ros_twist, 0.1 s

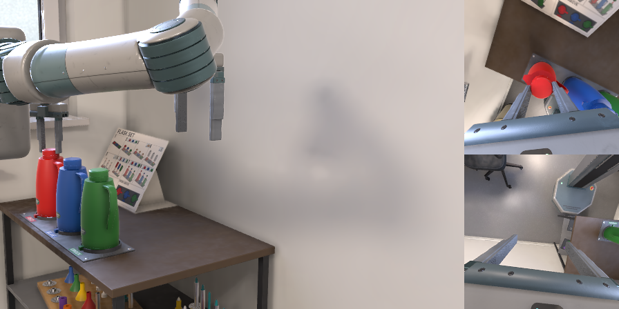R 398 -388 446, 0 -1 -100, 0 100 0, 128. L 381 579 251, 0 0 -100, 60 -80 0, 56. Base. Camera -243 -1421 626, 57 80 -19, 82 -58 2

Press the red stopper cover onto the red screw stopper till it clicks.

right_twist: {linear: {x: 0.000, y: 0.000, z: 0.000}, angular: {x: 0.00, y: 0.00, z: 0.00}}
right_gripper: {position: 0.128}
left_twist: {linear: {x: 0.000, y: 0.000, z: 0.000}, angular: {x: 0.00, y: 0.00, z: 0.00}}
left_gripper: {position: 0.046}
cmd_vel: {linear: {x: 0.000, y: 0.000}, angular: {z: 0.00}}
